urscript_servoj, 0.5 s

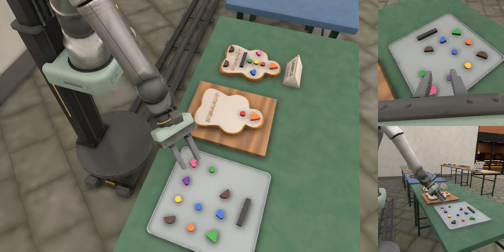R joints 54 30 25 126 -150 22 -35, 514 -303 81, 58 -40 -71, -57 -82 0, 36. Torso joints 446. Camera 624 -662 783, -17 55 -82, 95 31 1
servoj([0.9408, 0.5283, 0.4441, 2.1935, -2.6235, 0.3841, -0.6026])
rq_move(172)
set_torso([0.446])

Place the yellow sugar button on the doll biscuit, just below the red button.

servoj([1.1108, 0.6522, 0.4936, 2.1007, -2.6254, 0.3992, -0.6942])
